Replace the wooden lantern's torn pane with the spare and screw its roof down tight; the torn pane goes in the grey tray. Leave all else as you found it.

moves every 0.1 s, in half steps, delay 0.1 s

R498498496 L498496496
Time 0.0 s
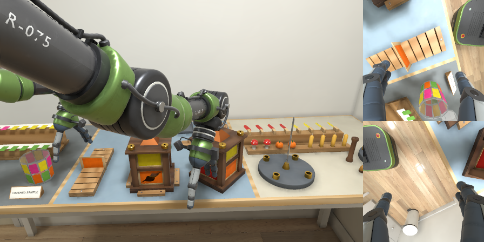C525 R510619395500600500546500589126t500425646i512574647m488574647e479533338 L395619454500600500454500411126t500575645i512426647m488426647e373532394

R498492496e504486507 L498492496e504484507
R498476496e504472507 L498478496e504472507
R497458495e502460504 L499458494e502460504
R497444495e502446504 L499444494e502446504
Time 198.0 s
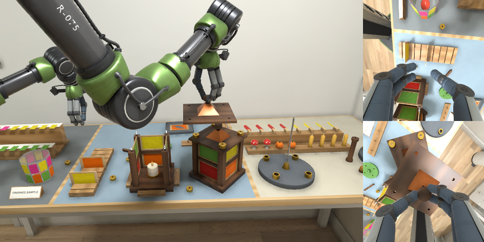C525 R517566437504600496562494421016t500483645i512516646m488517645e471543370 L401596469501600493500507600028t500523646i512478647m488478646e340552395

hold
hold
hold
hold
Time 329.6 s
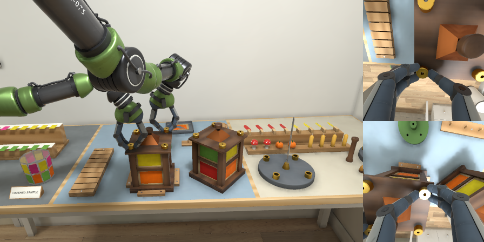C525 R481608468505600501598494517015t500484645i512516646m488516645e462534392 L453608439495600500599505489014t500516644i512484646m488485645e358554410

R498500501501622502500t500514495i500485494m500487495 L500500494497646497500t500486495i500514495
R498500501501624502500 L500500494497650497500i500513495
R498500501502624499500 L500500494499652498500
R501500502502624499500 L497502497500652500500t500487495
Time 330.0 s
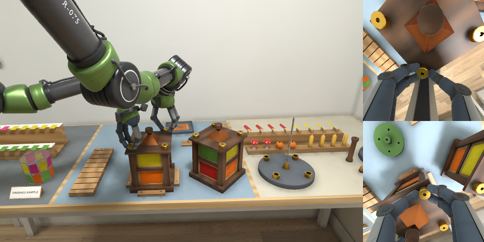C525 R481608468504600497589495456015t500484645i512516646m488516645e460540384 L453608439497600504565506425015t500516644i512484646m488485645e365554414

R501500502502608499500i500486494 L497502497498632501500
R501500502502572499500 L497500497498588501500
R500500500502538499500
L500500497498520501500
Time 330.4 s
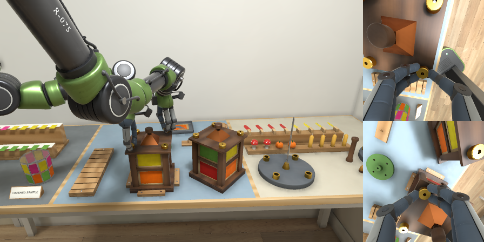C525 R482608469502600495549495413015t500484645i512516645m488516645e456544377 L453608439500600506500506400015t500517644i512484646m488485645e374552418

hold
hold
R500500500500500500500
hold
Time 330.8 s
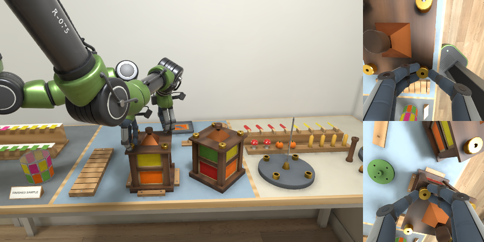C525 R482608469502600495543495410015t500484645i512516645m488516645e455545376 L453608439500600505492505400015t500517644i512484646m488485645e375552418

hold
R499500498500498500500t500508497i500492497m500493497 L499500496500498500500t500493498i500507498m500507498
R500498497500488500500t500501500i500499500m500499500 L499498496500488500500t500499500i500501500m500501500
R499496498500448500500t500499500i500501500m500501500 L500498497499450498500t500501500i500499500m500499500
R497496497501404502500t500497500i500502500m500502500 L502496496497406500500t500503500i500498500m500498500
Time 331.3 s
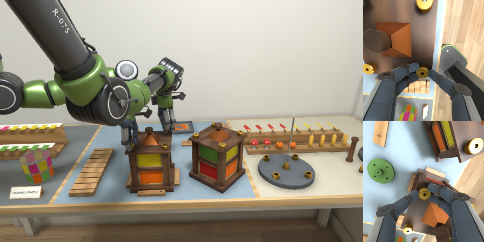C525 R482608469502600495550495414018t500482645i512517646m488517646e455545376 L453608439500600505499505400018t500518645i512483646m488483646e374552418

R497496497501370502500t500497500i500503500m500504500 L502496496497370500500i500497499m500498499
R496496498503354503500m500503500 L503496497499354498500t500502500
R495494497503348503500t500498500i500501500m500501500 L503498497499348498500i500499500
R493494495501346504500 L502498499500346497500
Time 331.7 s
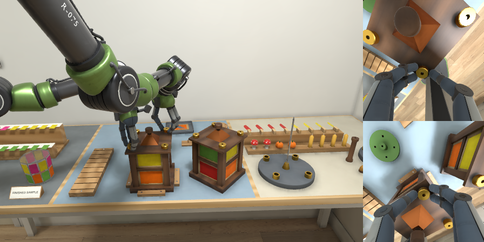C525 R482608468505600498591495460023t500479645i512520646m488520646e459541383 L453608439496600504558505419022t500520645i512480645m488481645e367553415

R496496493501344502500 L500500500502344499500
R498500491500352500500t500499500i500501500m500501500 L500502503502352499500i500499500
R499500493498392501500t500499500i500502500 L501500502500392497500t500501500m500498501
R496498495498438501500t500499500 Lt500502500i500498500
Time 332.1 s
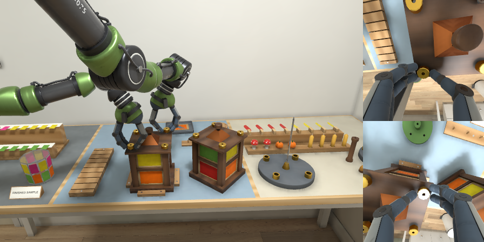C525 R482608468505600503592494539025t500478645i512520646m488520646e463532394 L453608439493600501599507488023t500521645i512480646m488481645e359554411

Rt500499500m500501500 L503498497500474497500m500498501
R497498497m500501501 Li500499501m500498501
Lt500501501
hold
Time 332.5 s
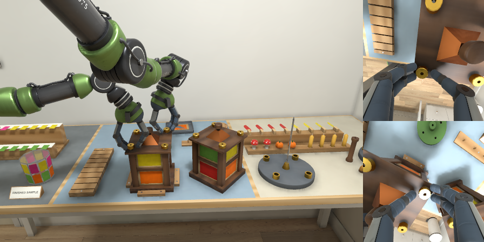C525 R481608468504600503583495556028t500477645i512522646m488522647e463529398 L454608439495600499600505506027t500523645i512478647m488479647e357554410

L499500498
Rt500504500i500497501m500496500 Lt500496500i500504500m500504500
R499498498500502500500t500505500i500496501m500495500 L497500500500502500500t500494500i500505500m500505500
R499498498500504500500i500496500m500495500 L499500498501504502500i500506500m500505500
R499498498500506500500t500505500i500495500m500495500 L499500498500506500500t500499500i500501500m500501500
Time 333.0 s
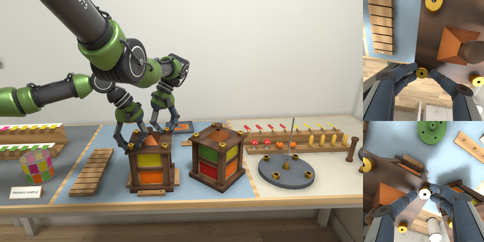C525 R481608468504600503583495555021t500481645i512519647m488519647e463529398 L454608439495600500600505505021t500519646i512481647m488481647e357554410

R499498498500514500500t500504499i500496499m500497499 L500500497502514499500t500496498i500503498m500503498
R497500497500552500500t500509496i500492497m500492497 L500500497500552497500t500490496i500508497m500508497
R497500497500594500500t500514493i500488495m500488495 L500500497500594497500t500485493i500512495m500512495
R497498500500628500500 L500498494499628498500i500512496m500511496
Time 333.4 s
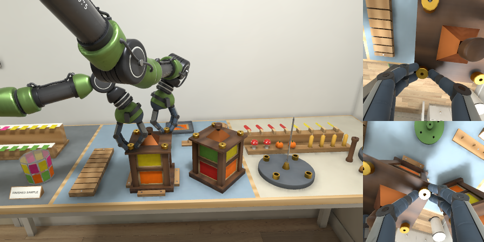C525 R481608468504600502588495547017t500483645i512517647m488517647e463530397 L454608439495600500600505496017t500517645i512483646m488483646e357554410

R496498501500644503500t500515494i500487496m500487496 L500498494499646498500t500485494i500512496m500511496
R497498503501650502500t500516493i500487495m500487495 L499498493499652498500
R498498501501654502500 L499498493499654498500t500486494
R498498501503654500500i500487495 L496498495499654498500
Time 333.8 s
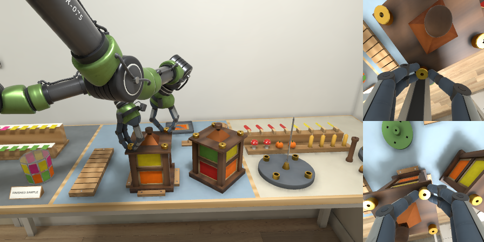C525 R481608468505600498594494468015t500484644i512516646m488515646e460540384 L453608439497600505565506424015t500516644i512484646m488484646e366553414

R501498502502646499500 L495498497498648501500
R501498502503606500500 L496498498498608501500
R500498500503562500500 L497498497
L497498497498528501500
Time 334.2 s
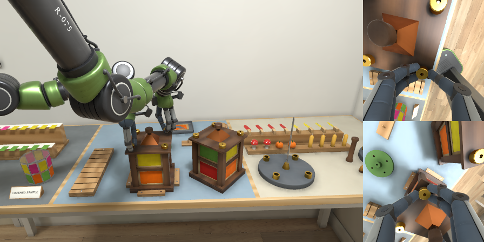C525 R482608469503600495554494416015t500484644i512516646m488515646e456544377 L453608439501600506503506400015t500516644i512484646m488484646e373552417

hold
hold
hold
R500496500500498500500t500512496i500490497m500491497 L499496498501498502500t500490496i500509497m500509497
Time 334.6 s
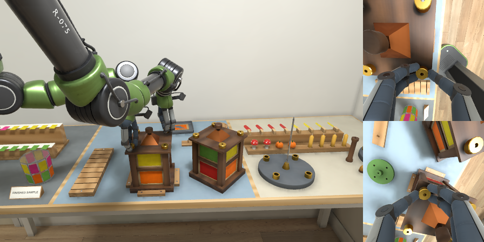C525 R482608469502600495544495410015t500484644i512516646m488515646e455545375 L453608438501600505491505401015t500516644i512484646m488484646e375552418

R500496500500488500500t500504499i500497499m500497499 L497494497501488502500t500496499i500503499m500503499
R499494498501448502500t500499500i500501500m500501500 L499494496500448500500t500501500i500499500m500499500
R497494500501406502500t500498500i500502500m500502500 L500494497497404500500t500502500i500498500m500498500
R496494498501370502500t500497500i500503500m500503500 L500494497499370498500t500503500i500497500m500497500
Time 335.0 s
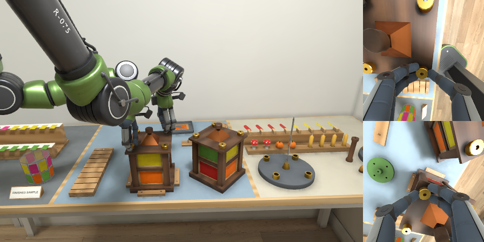C525 R482608469503600495550495414017t500483645i512517647m488517646e455545376 L453608438500600506499506400018t500517644i512482646m488482646e374552418

R496494498501354502500 L502494499499354498500
R495494497500346503500 L502496499499348498500m500499500
R493496495500346503500i500502500m500502500 L503498500500346497500t500501500i500499500
R495498494500344503500t500499500m500502500 L501500502502344499500t500502500i500499500m500499500
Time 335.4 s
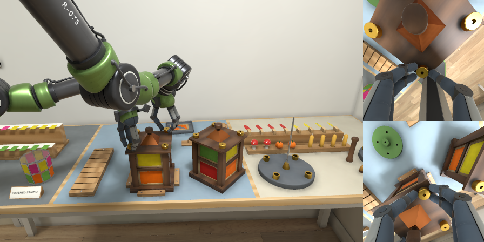C525 R482608468506600498595494469023t500480645i512520647m488519646e460539386 L453607438496600504566506425023t500520644i512480647m488479646e365554414

R498500491498354501500t500498500m500502500 L501502502502352499500t500503501i500499500
R499498493498392501500t500498501i500501500 L503500500502392496500i500499500
R498498494498438501500t500498501m500501500 L504498499502438496500
hold
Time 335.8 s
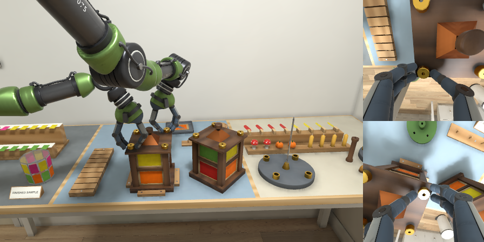C525 R482608468505600503587494550026t500478645i512522647m488521646e463530397 L453608439494600500600506499027t500522645i512478647m488479646e357554410

R497498497 Lm500499500
Lt500501500
hold
Rt500504500i500496500m500496500 Lt500496500i500504500m500503500
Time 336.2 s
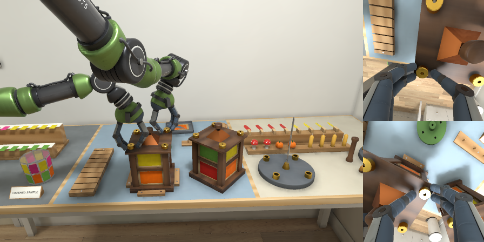C525 R481608468505600503583495556027t500477646i512522647m488522647e463529398 L454608439495600500600505506028t500523645i512478647m488478646e357554410

R499498498500502500500t500505500i500495500m500495500 L499500498500502500500t500495500i500505500m500504500
R499498498500504500500t500505500i500495500m500495500 L497500500500504500500t500495500i500505500
R500498497500506500500t500502500i500498500m500498500 L497500500500506500500t500495500i500505500m500504500
R499498496501514502500t500504499i500497499m500497499 L499500498499514498500t500497500i500500499m500504500
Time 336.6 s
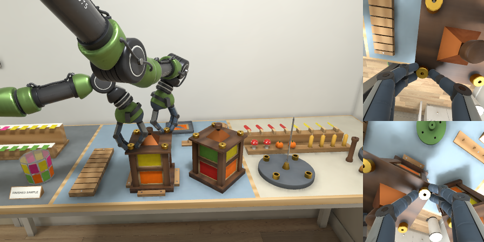C525 R481608468505600503584495555019t500482646i512518647m488518647e463529398 L454608439495600500600505504020t500518646i512482647m488481646e357554410

R497500497501552502500t500508496i500494497m500494497 L500500497499552498500t500497499i500503499m500501500
R496500498500594503500 L500500497499594498500t500490496i500508497m500506498
R497498500500628503500t500508496i500493497m500493497 L500500494499628498500t500484493i500513496m500510496
R496496501500644503500t500510497i500492498m500492498 L500500494499644498500t500483492i500513495m500511495
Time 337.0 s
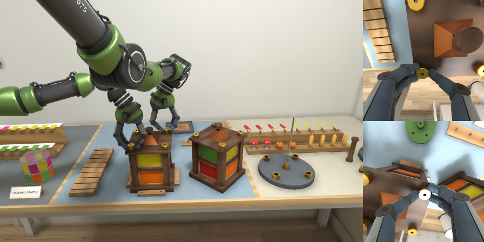C525 R481608468505600501596495527016t500483644i512517646m488517646e463531395 L454608439495600501597506474016t500517645i512484646m488483646e358554411

R496496501501650502500t500512495i500491497m500491497 L499498493497652497500i500513495
R496496501501654502500t500513495i500490497m500490497 L498498494497654497500m500511496
R498498501500654500500t500515494i500489496m500489496 L496498495499656498500
R501498502500646500500i500488496 L495498497500648500500
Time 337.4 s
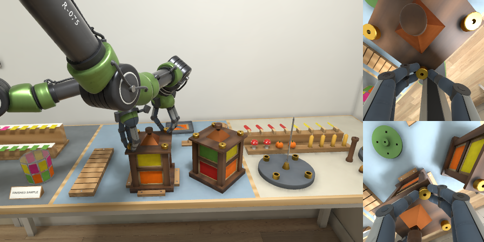C525 R481608468504600497586495449015t500484644i512516646m488516646e460540384 L453608439498600505548505412015t500516644i512484646m488483645e366553414

R501498502502608499500t500515494m500489496 L495498497498608501500
L496498498498562501500
hold
hold
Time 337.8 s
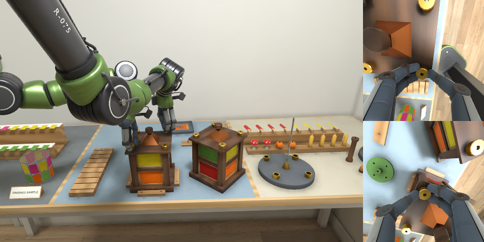C525 R482608469502600495546495411015t500484644i512516646m488516646e455545376 L453608438501600505494505400015t500516644i512484646m488483646e374552418

hold
hold
R499496498500498500500t500511496i500491497m500491497 L497496497t500488495i500510496m500509497
R499496498500488500500t500504499i500497499m500497499 L497496497498488501500t500496499i500503499m500503499
R497494500501450502500t500499500i500501500m500501500 L497494497498450501500t500501500i500499500m500499500
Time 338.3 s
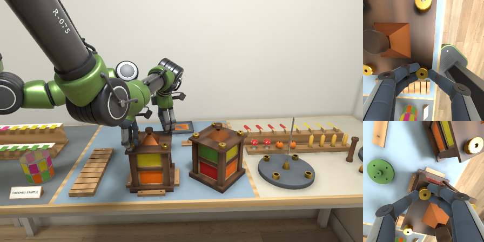C525 R482608469502600495544495410015t500484644i512516646m488516646e455545376 L453608438501600505492505400015t500516644i512484646m488483646e375552418

R496492498501406502500t500498500i500502500m500502500 L499494496498404501500t500502500i500498500m500498500
R496492498501370502500t500497500i500503500m500503500 L500494497500370500500t500503500i500497500m500497500
R495494497503354503500 L503494497499354498500
R495496497501348504500 L502496499500348497500t500502500
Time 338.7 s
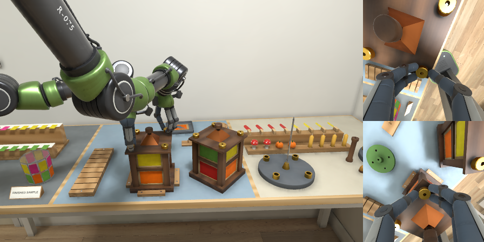C525 R482608469504600496575494434020t500481645i512519646m488519646e458542380 L453608438498600505531505405021t500518645i512481646m488481646e370553416

R493496495500346503500t500499500i500501500m500501500 L503498500500346497500m500501500
R496498495501344502500t500498500i500501500m500502500 L501500502502346499500t500501500i500499500m500501500
R498500494500352500500i500502500 L503502503502354499500t500502500m500499500
R499498493498392501500t500498501 L503500500502392496500i500499500
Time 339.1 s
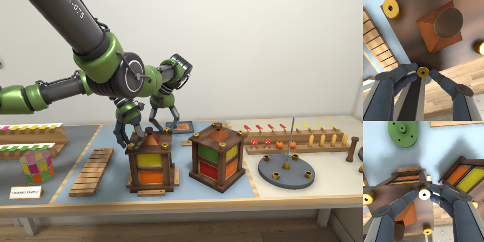C525 R482608468506600502597494522025t500479645i512521646m488521646e463532394 L453608439493600502595507468024t500521645i512479646m488480646e359554411

R498498494498438501500 L504498499502438496500i500499500
Rm500501501 Lt500501500
R497498497
hold
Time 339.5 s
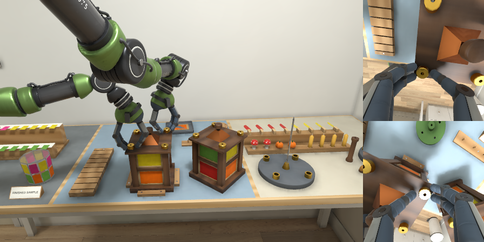C525 R481608468504600503583495555028t500477646i512522646m488522647e463529398 L454608439494600500600506504027t500522645i512478646m488479646e357554410

hold
Rt500504500i500497500m500495500 Lt500497501i500504500m500503501
R499498498500502500500t500505500i500496501m500494500 L499500498500502500500i500505500
R500498497500504500500t500505500m500494500 L497500500500504500500t500496500m500504500
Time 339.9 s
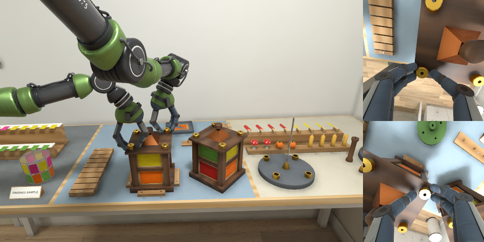C525 R481608468504600503583495555022t500480646i512520647m488519647e463529398 L454608439495600500600505505023t500521646i512481647m488480647e357554410

R499498496500506500500t500504500i500495500m500495500 L497500500500506500500t500495500i500505500m500505500
R499500496500514500500t500503499i500498499m500497499 L499500498499514498500t500496499i500503499m500503499
R497500497500552500500t500507497i500495498m500494497 L500500497499552498500t500491496i500507497m500507497
R497500497498594501500t500510496i500492497m500490496 L502500496499594498500t500485493i500512495m500512495
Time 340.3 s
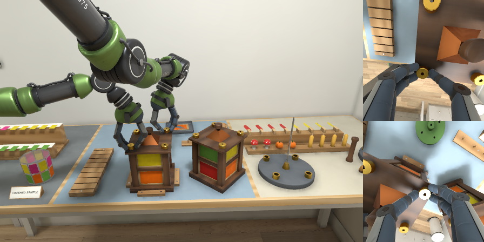C525 R481608468504600502586495551018t500483645i512518647m488518647e463529398 L453608439495600500600505500018t500518646i512483647m488483647e357554410

R496498498500628503500t500511495i500492497m500489496 L500498494499628498500t500484492i500512495
R497498500501644502500t500512495i500491497 L500498494499644498500t500484493i500512496m500512496
R496498501501652502500t500513495i500490497m500489496 L499496493497650497500
R497498503501654502500t500515494i500489496m500487495 L498496494497654497500i500512496
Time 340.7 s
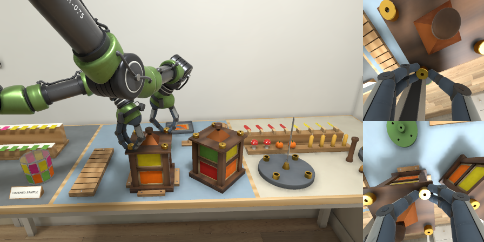C525 R481608468505600499599495488015t500484645i512517646m488516646e462536390 L453608439495600503579506439015t500516644i512484646m488484646e362554412

R498498501501654502500t500516493i500488496 L496498495499654498500
R501498502502646499500 L495498497500646500500
R500498500502608499500 L496498495498608501500
hold
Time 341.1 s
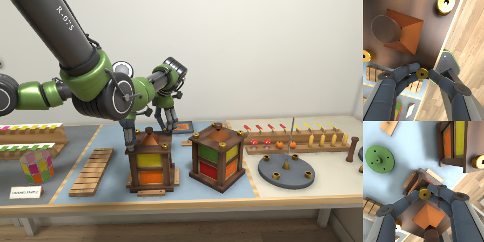C525 R482608469503600495560494420015t500484644i512516646m488516646e457543379 L453608439500600506510506401015t500516644i512484646m488484646e371552417

R499498498503528500500
L499498498
Rt500510496i500492497m500491497
hold
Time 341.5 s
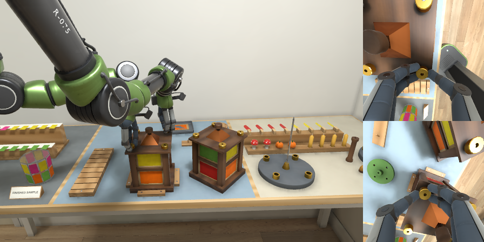C525 R482608469502600495544495410015t500484644i512517646m488516646e455545376 L453608439500600505492505400015t500516644i512484646m488484646e375552418

Rt500507498i500494498m500493498 Lt500489496i500510497m500510497
R499498498500498500500t500503499i500498499m500497499 L497496497500498500500t500496499i500503499m500503499
R499496498502488499500t500499500i500501500m500501500 L497494497499488498500t500501500i500499500m500499500
R499496498500448500500t500498500i500502500m500502500 L499494496499450498500t500502500i500498500m500498500
R496494498500404500500t500497500i500503500m500503500 L500494497499406498500t500503500i500497500m500497500
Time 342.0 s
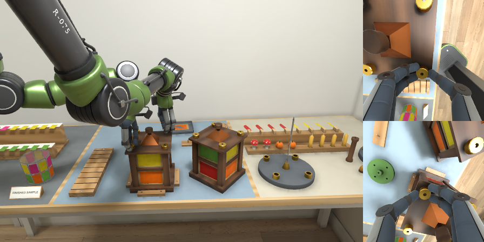C525 R482608469502600496547495412018t500482645i512518646m488518647e455545376 L453608438500600505495505400018t500518645i512482646m488482646e374552418

R496494498501370502500i500503500m500503500 L500494497499370498500
R496494498501354502500t500498500i500502500 L502496499499354498500
R495494497501348504500t500498500m500502500 L502498499499348498500
R495496497500346503500t500498500i500501500 L503498500499346498500t500501500i500499500m500499500
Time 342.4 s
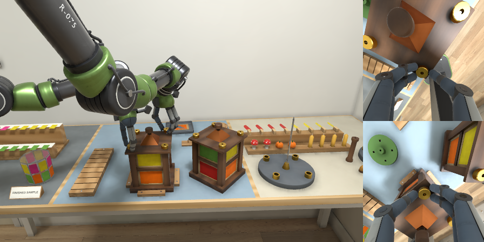C525 R482608468505600497587494451023t500480645i512521646m488520647e459541383 L453608438497600504550505413023t500520645i512480646m488480646e367553415

R496498495500346503500t500498501 L501500502502346499500t500502500i500498500m500498500
R499500493500354500500m500501500 L501500502502354499500t500503501
R499498493498392501500 L503500500502394499500
Rt500499500 L504498499500438497500
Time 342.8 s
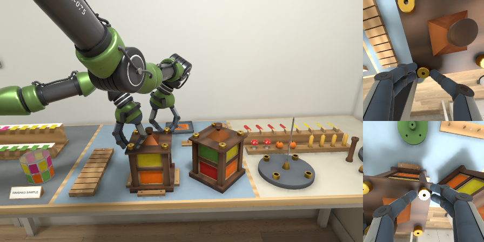C525 R482608468506600502595494531027t500477646i512522646m488522647e463532394 L453608439493600501597507479026t500522645i512478646m488478646e359554411

hold
R497498497500490500500
hold
hold
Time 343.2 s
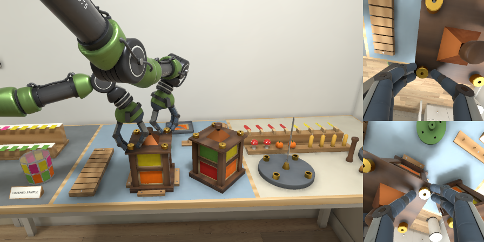C525 R481608468505600503583495555028t500477646i512522646m488522647e463529398 L454608439495600499600505505028t500523646i512478646m488478646e357554410

hold
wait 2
L496500498
hold
hold
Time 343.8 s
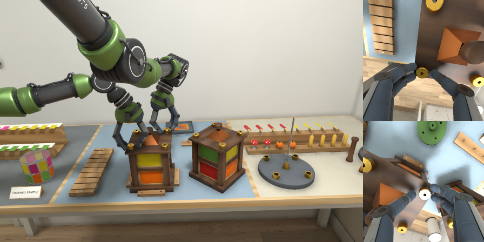C525 R481608468505600503583495556028t500476646i512522646m488522647e463529398 L453608439495600499600505505028t500523646i512478646m488478646e357554410

hold
Rt500504500i500496500m500495500 Lt500496500i500504500m500504500
R500498497500502500500t500505500i500495500 L499498498502502499500t500495500i500505500m500505500
R500498497500506500500t500505500m500494500 L500500497502504499500t500495500
R500498497500508500500t500505500i500495500m500495500 L502500499502506499500t500496500i500505500m500505500
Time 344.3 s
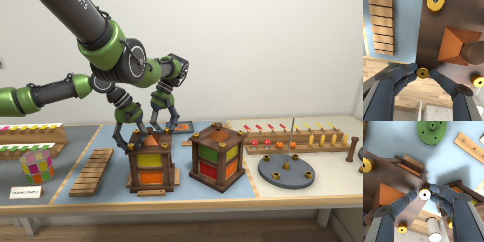C525 R481608468505600503583494556022t500479646i512519646m488519647e463529398 L453608439495600500600505505022t500520646i512481646m488481647e357554410

R497500497500514500500t500504498i500498499m500497498 L500500497500514500500t500496498i500502499m500503499
R497500497500550503500t500510495i500493497m500492496 L500500497500552500500t500489495i500507497m500507497
R496500498500594503500t500515492i500488495m500487494 L500500497499594498500t500484492i500512495m500512495
R496498498500628503500t500515493m500487495 L500498494499628498500t500486494i500510496m500510496
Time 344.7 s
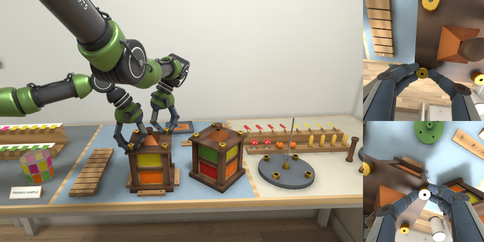C525 R481608468505600502591495542016t500483644i512516646m488517646e463531395 L453608439495600501599505490016t500517645i512483646m488484646e358554411

R496496501501644502500t500515494i500488496m500487496 L500498494499644498500t500486494i500511496m500510496
R496496501501650502500 L499498493497652497500t500485494i500512496m500511496
R496496501501654502500 L498498494497654497500
R498498501500654500500 L496498495499656498500
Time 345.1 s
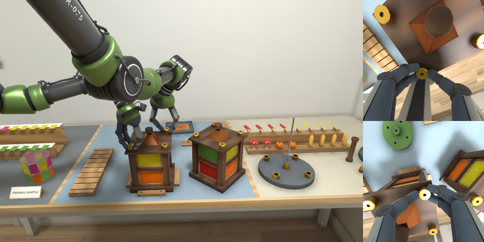C525 R481608468505600499597495478015t500484644i512516646m488516646e461538387 L453608439496600504573506431015t500516644i512484646m488484646e364554413

R501498502500648500500 L495498497500648500500
R500498500503608500500 L495498497500608500500
L497498497498562501500
L497498497
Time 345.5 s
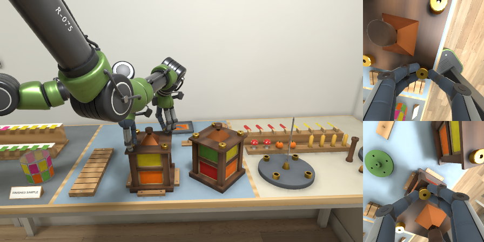C525 R482608469503600495554494416015t500484644i512516646m488516646e456544377 L453608439501600506503506400015t500516644i512484646m488484646e373552417

R497498500502510499500
hold
hold
hold
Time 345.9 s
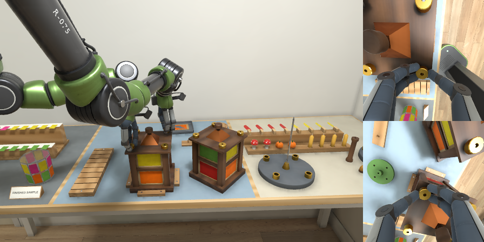C525 R482608469502600495544495410015t500484644i512516646m488516646e455545375 L453608439501600505492505400015t500516644i512484646m488484646e374552418

R499496498500498500500t500511496i500491496m500490496 L497498497500498500500t500490496i500509497m500509497
R499496498500488500500t500504499i500497499m500497499 L497496497500488500500t500497499i500503499m500503499
R497494500501450502500t500499500i500501500m500501500 L497494497500450500500t500501500i500499500m500499500
R497492500501406502500t500498500i500502500m500502500 L500494497497406500500t500502500i500498500m500498500
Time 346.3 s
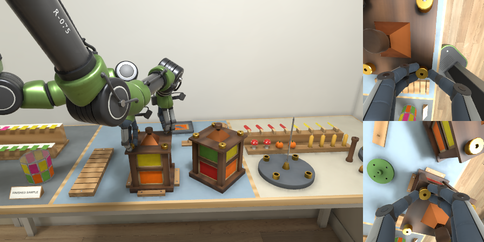C525 R482608469502600495547495412016t500483644i512517646m488517646e455545376 L453608438501600505495505400017t500516644i512483646m488483646e374552418

R496494498501370502500t500497500i500503500m500503500 L500494497497370500500t500503500i500497500m500497500
R496494498501354502500 L502496499499354498500
R495496497501348502500 L502496499499346498500
R493496495500346503500t500499500i500501500m500502500 L503498500500346497500
